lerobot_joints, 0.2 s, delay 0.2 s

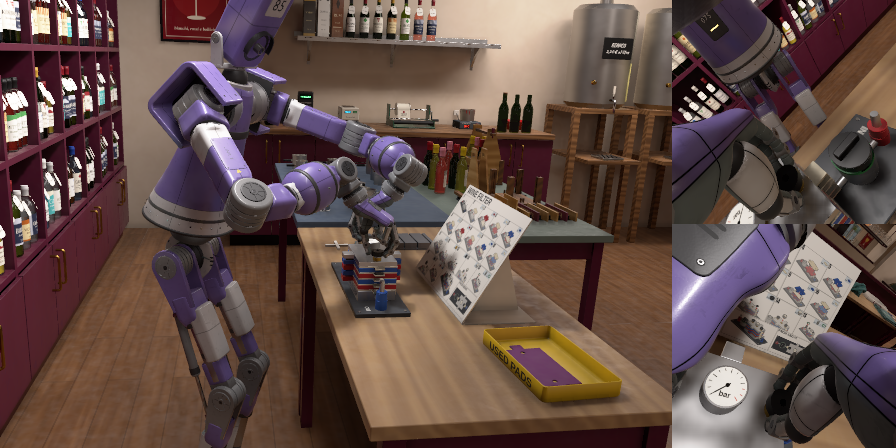R joints 59 35 -62 114 24 -82 58, 468 -73 142, 0 0 -100, 99 12 0, 28, tips 16 24 125, 24 67 125, 6 68 125, -10 43 55. L joints 86 16 -86 67 105 -102 -120, 414 45 143, 0 0 -100, 99 11 0, 28, tips 16 -24 124, 24 -67 125, 7 -67 125, -10 -43 56. Torso joints 508. Base. Camera 772 -1634 618, -25 94 -25, 96 27 4
{"right_j1.pos": 58.6, "right_j2.pos": 35.1, "right_j3.pos": -62.3, "right_j4.pos": 114.1, "right_j5.pos": 23.7, "right_j6.pos": -82.0, "right_j7.pos": 58.5, "right_grip.pos": 29, "right_thumb_x.pos": 16.3, "right_thumb_y.pos": 23.9, "right_thumb_z.pos": 124.8, "right_index_x.pos": 24.1, "right_index_y.pos": 66.8, "right_index_z.pos": 125.2, "right_middle_x.pos": 6.1, "right_middle_y.pos": 67.6, "right_middle_z.pos": 125.3, "right_ring_x.pos": -9.9, "right_ring_y.pos": 42.8, "right_ring_z.pos": 55.4, "left_j1.pos": 85.9, "left_j2.pos": 15.6, "left_j3.pos": -85.6, "left_j4.pos": 67.3, "left_j5.pos": 105.3, "left_j6.pos": -102.1, "left_j7.pos": -120.0, "left_grip.pos": 29, "left_thumb_x.pos": 16.3, "left_thumb_y.pos": -24.4, "left_thumb_z.pos": 124.3, "left_index_x.pos": 23.9, "left_index_y.pos": -67.0, "left_index_z.pos": 124.5, "left_middle_x.pos": 6.7, "left_middle_y.pos": -67.4, "left_middle_z.pos": 125.3, "left_ring_x.pos": -9.9, "left_ring_y.pos": -42.9, "left_ring_z.pos": 55.9, "t1.pos": 507.6, "forward.pos": 0.0, "left.pos": 0.0, "turn_left.pos": 0.0}

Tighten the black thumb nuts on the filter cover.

{"right_j1.pos": 67.9, "right_j2.pos": 43.4, "right_j3.pos": -67.9, "right_j4.pos": 104.5, "right_j5.pos": 62.4, "right_j6.pos": -55.4, "right_j7.pos": 2.2, "right_grip.pos": 39, "right_thumb_x.pos": 15.4, "right_thumb_y.pos": 20.0, "right_thumb_z.pos": 124.7, "right_index_x.pos": 24.1, "right_index_y.pos": 71.7, "right_index_z.pos": 125.2, "right_middle_x.pos": 6.1, "right_middle_y.pos": 72.1, "right_middle_z.pos": 125.3, "right_ring_x.pos": -9.8, "right_ring_y.pos": 39.6, "right_ring_z.pos": 62.7, "left_j1.pos": 80.5, "left_j2.pos": 31.0, "left_j3.pos": -79.4, "left_j4.pos": 84.0, "left_j5.pos": 106.5, "left_j6.pos": -77.3, "left_j7.pos": -80.5, "left_grip.pos": 39, "left_thumb_x.pos": 15.8, "left_thumb_y.pos": -20.3, "left_thumb_z.pos": 124.3, "left_index_x.pos": 23.9, "left_index_y.pos": -72.5, "left_index_z.pos": 125.5, "left_middle_x.pos": 6.8, "left_middle_y.pos": -72.4, "left_middle_z.pos": 125.4, "left_ring_x.pos": -9.9, "left_ring_y.pos": -40.1, "left_ring_z.pos": 63.2, "t1.pos": 507.1, "forward.pos": 0.2, "left.pos": 0.0, "turn_left.pos": 0.0}
